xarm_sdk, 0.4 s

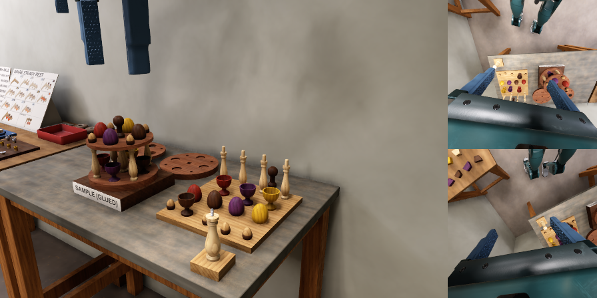R 297 -291 456, 0 0 -100, 0 100 0, 110. L 352 -5 524, 0 0 -100, 0 100 0, 110. Base. Camera 128 -694 492, 60 73 -33, 77 -63 -1
right.set_servo_cartesian([297.3, -290.9, 455.9, 179.9, 0.1, 179.9])
right.set_gripper_position(850)
left.set_servo_cartesian([352.3, -5.1, 523.9, 180.0, 0.0, -180.0])
left.set_gripper_position(850)
base.move(0.0, 0.0, 0.0)

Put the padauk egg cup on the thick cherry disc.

right.set_servo_cartesian([297.5, -291.2, 455.9, 180.0, 0.0, 179.9])
left.set_servo_cartesian([352.5, -5.5, 523.9, 180.0, 0.0, -179.9])
base.move(82.2, 3.1, -13.9)
